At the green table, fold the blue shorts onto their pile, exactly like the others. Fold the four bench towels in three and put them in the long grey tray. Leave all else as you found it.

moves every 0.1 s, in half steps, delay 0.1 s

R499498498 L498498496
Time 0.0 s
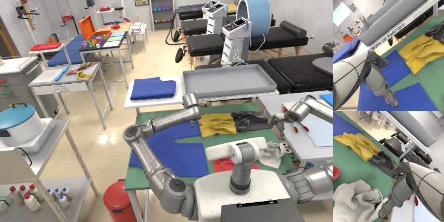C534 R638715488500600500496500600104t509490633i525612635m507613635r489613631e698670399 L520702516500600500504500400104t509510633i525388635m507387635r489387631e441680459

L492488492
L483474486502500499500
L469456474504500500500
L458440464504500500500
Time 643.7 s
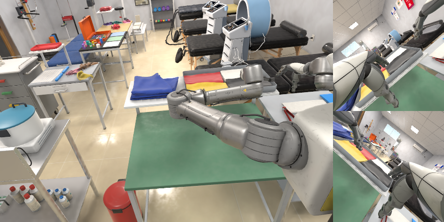C534 R645646500492594533478466591104t509490633i525612635m507613635r489613632e738630430 L595646498506594534483534408104t509510633i525387635m507387635r488387632e503624431

B433500499
B433500500
B437500500
B443500499
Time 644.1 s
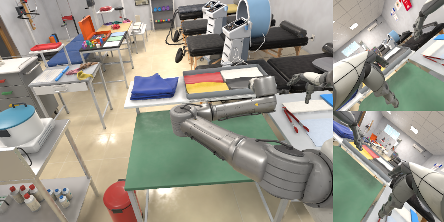C534 R648646471492594533478466591104t509490633i525612635m507613635r489613632e740630403 L597646470506594534482534408104t509510633i525387635m507387635r488387632e505624403

B450500499
B460500499
R499500503 B471500500
B483500500
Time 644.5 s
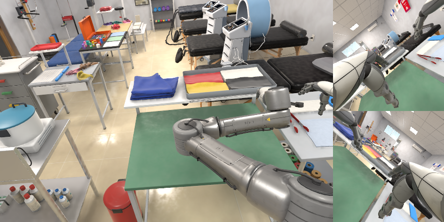C534 R649646452492594533479466591104t509490633i525612635m507613635r489613632e741631385 L599646450506594534482535408104t509510633i525387635m507387635r488387632e506624386

hold
hold
hold
hold
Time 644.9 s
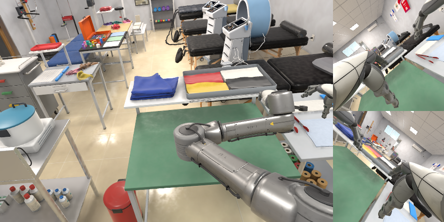C534 R649646450492594533479466592104t509490633i525612635m507613635r489613632e741630383 L599646449506594534482534408104t509510633i525387635m507387635r488387632e506624384

hold
hold
hold
hold
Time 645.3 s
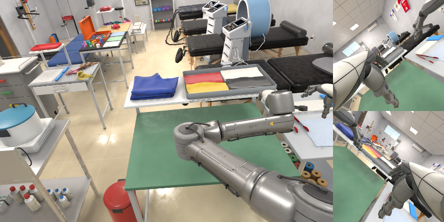C534 R650646449492594533479466591104t509490633i525612635m507613635r489613632e741630383 L599646448507594534482535408104t509510633i525387635m507387635r488387632e506624384

hold
hold
hold
hold
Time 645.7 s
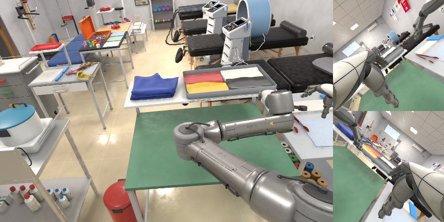C534 R649646450492594533478466592104t509490633i525612635m507613635r489613632e741630383 L599646448506594534482534408104t509510633i525387635m507387635r488387632e506624384

hold
hold
hold
hold
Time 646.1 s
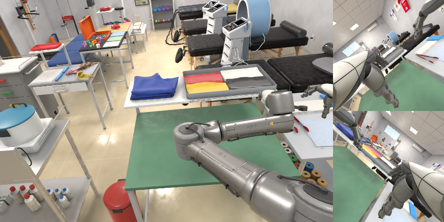C534 R649646449492594533479466592104t509490633i525612635m507613635r489613632e741630383 L599646448506594534482534408104t509510633i525387635m507387635r488387632e506624384

hold
hold
hold
hold
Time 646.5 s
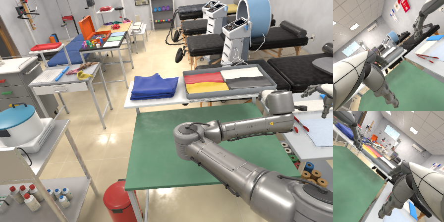C534 R649646449492594533479466592104t509490633i525612635m507613635r489613632e741630383 L599646448506594534482534408104t509510633i525387635m507387635r488387632e506624384

hold
hold
hold
hold
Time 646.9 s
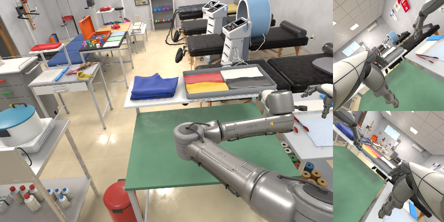C534 R649646449492594533479466592104t509490633i525612635m507613635r489613632e741630383 L599646448506594534482534408104t509510633i525387635m507387635r488387632e506624384

done
